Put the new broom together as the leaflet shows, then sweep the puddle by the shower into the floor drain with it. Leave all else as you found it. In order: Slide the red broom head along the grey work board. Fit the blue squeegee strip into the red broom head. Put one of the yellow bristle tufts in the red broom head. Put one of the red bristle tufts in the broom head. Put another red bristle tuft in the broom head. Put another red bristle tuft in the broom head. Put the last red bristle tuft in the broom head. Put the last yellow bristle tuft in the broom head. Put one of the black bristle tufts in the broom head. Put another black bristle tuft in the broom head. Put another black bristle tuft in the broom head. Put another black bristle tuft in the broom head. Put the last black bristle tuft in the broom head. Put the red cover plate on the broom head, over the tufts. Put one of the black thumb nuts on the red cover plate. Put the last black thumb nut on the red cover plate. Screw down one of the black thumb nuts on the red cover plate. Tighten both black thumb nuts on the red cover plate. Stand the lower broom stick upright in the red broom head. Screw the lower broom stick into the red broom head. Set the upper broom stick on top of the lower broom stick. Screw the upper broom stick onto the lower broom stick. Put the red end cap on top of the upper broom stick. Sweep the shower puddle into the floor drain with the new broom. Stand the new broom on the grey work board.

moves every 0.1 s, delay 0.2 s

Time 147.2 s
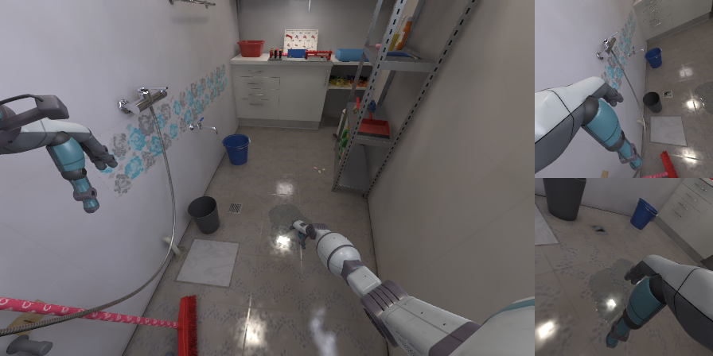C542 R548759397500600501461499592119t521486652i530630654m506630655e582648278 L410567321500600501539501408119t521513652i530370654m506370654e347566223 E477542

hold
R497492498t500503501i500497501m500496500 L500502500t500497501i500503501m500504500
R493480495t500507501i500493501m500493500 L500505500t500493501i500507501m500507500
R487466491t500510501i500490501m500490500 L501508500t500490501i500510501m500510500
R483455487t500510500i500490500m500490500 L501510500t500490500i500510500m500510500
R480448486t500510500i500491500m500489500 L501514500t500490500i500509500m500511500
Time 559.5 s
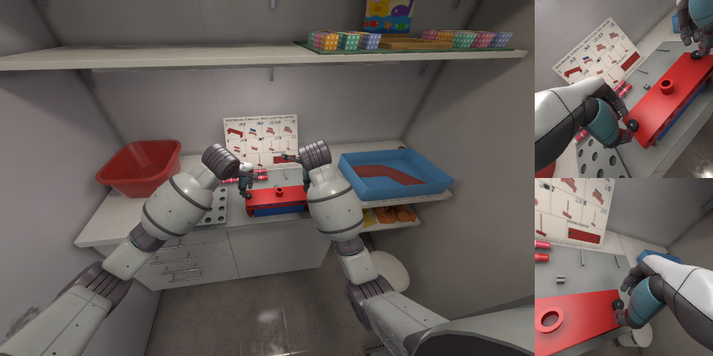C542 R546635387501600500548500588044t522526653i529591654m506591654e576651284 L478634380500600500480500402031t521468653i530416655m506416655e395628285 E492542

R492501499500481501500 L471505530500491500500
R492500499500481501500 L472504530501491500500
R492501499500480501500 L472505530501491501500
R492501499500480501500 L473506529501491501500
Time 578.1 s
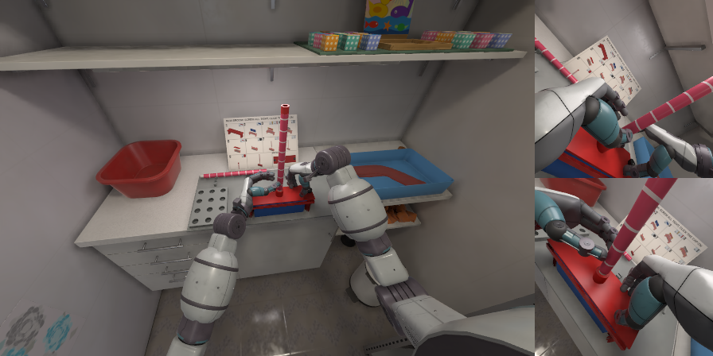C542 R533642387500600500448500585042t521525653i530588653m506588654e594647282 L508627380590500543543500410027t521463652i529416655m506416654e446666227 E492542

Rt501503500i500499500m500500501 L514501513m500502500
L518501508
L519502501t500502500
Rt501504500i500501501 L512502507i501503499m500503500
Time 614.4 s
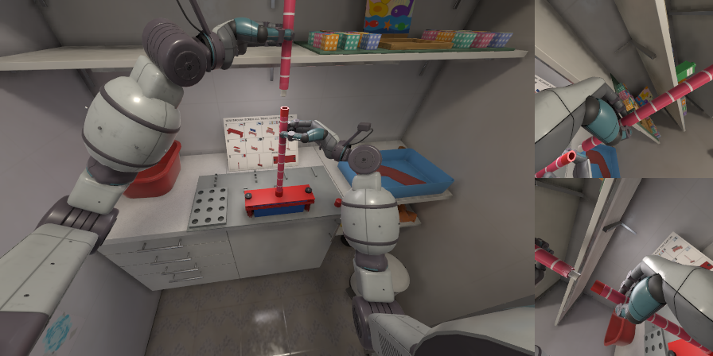C542 R516571382400499504504500600019t522538653i531577655m506578654e576656273 L510509383599500513513500401019t522461653i529422654m506422654e391594309 E492542

L501510500501500499500
L501512500t502473491
L501511499501500498500
L502511499
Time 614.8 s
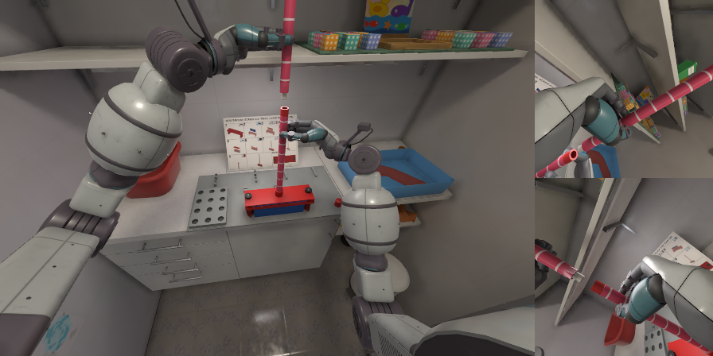C542 R516571382400499504504500600019t522538653i531577655m506578654e576656273 L510512383599499513513500401019t522462653i529422654m506422654e391596308 E492542

L502509499
L501504500
hold
hold
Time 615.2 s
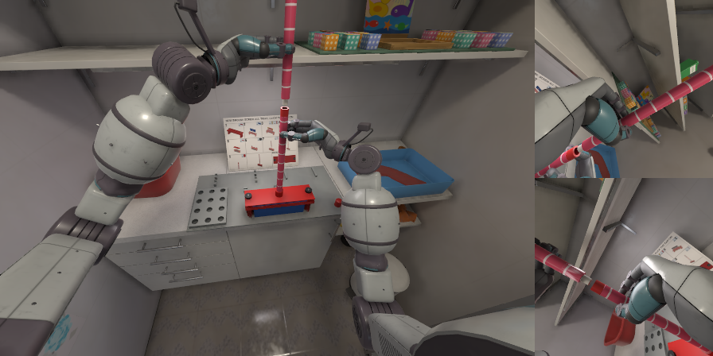C542 R516571382400499504504500600019t522538653i530577655m506578654e576656273 L511516382599497513513501401019t521462653i529423654m506422654e392601306 E492542

hold
R500502500 L500503500
R500503500 L500505499
L500507499
R500503500 L500507500
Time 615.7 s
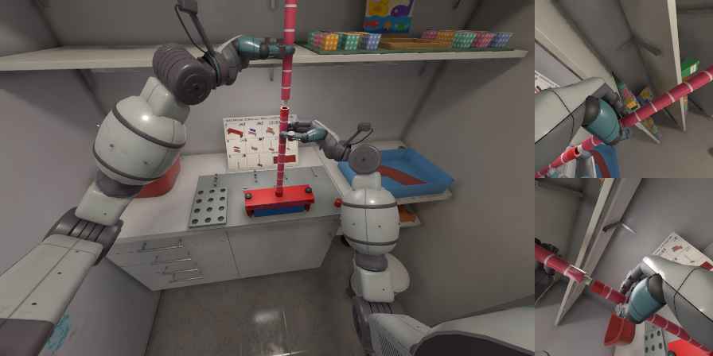C542 R516572382400499504504500600019t522538653i531577655m506578654e576656273 L511517382599497513513501401019t521462653i529423654m506422654e392601306 E492542

L500508500
L500507500
L500505500
hold
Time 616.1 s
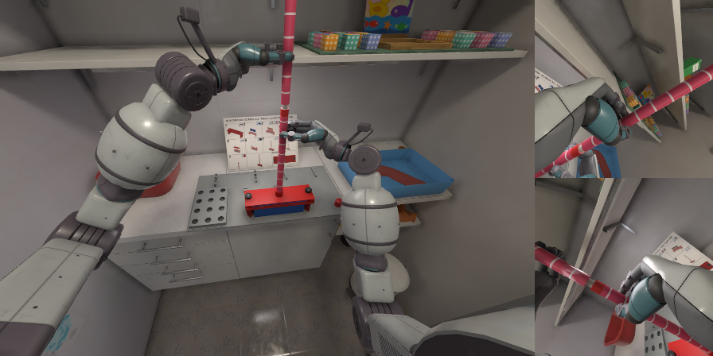C542 R516572382400499504504500600019t522538653i531577655m506578654e576656273 L511520382599497513513501401019t521462653i529423654m506422654e391603304 E492542

L500503502499500500500
hold
hold
L500501501500500500500
hold
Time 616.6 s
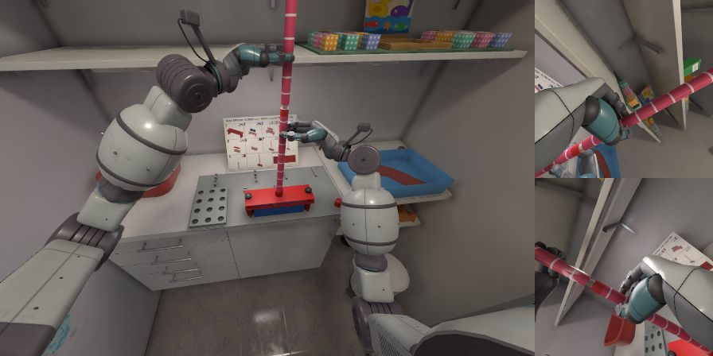C542 R516572382400499504504500600019t523538653i531577655m506578654e576656273 L511520382599497513513501401019t522462653i529423654m506422654e392604304 E492542

Rt500526491m501492498
hold
L500500501500500500500
hold
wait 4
